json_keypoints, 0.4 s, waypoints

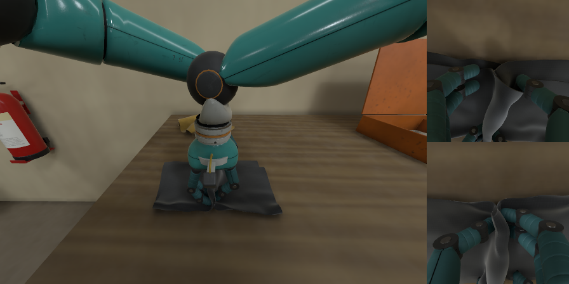R 424 1 15, 3 0 -100, 0 100 0, 1, tips 0 -8 142, 12 10 144, -12 10 144. L 546 -2 23, -5 -1 -100, 5 -100 1, 48, tips 0 33 145, 12 -32 147, -12 -32 147. Base. Head 0 28. Camera 199 0 269, 88 0 -47, 0 -100 0
{"right": {"points": [420.1, 1.3, 135.4, 424.1, -9.1, 15.5, 424.1, 11.5, 15.5], "thumb": [0.0, -7.6, 141.9], "index": [11.5, 10.1, 143.9], "middle": [-11.5, 9.8, 144.1]}, "left": {"points": [552.7, -0.7, 143.2, 548.1, -36.1, 23.8, 544.6, 31.4, 23.0], "thumb": [0.0, 32.8, 145.2], "index": [11.5, -31.5, 146.8], "middle": [-11.5, -32.2, 146.6]}, "base": [0.0, 0.0, 0.000], "head": [0.001, 0.489]}

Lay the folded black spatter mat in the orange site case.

{"right": {"points": [419.5, -0.1, 130.1, 423.1, -10.9, 10.2, 423.2, 9.1, 10.1], "thumb": [0.0, 8.9, 132.8], "index": [11.5, -4.6, 137.9], "middle": [-11.5, -4.9, 137.9]}, "left": {"points": [547.7, -1.5, 142.6, 539.5, -36.9, 23.2, 537.8, 31.3, 22.6], "thumb": [0.0, 32.5, 145.2], "index": [11.5, -31.6, 146.8], "middle": [-11.5, -32.4, 146.6]}, "base": [0.0, 0.2, 0.000]}
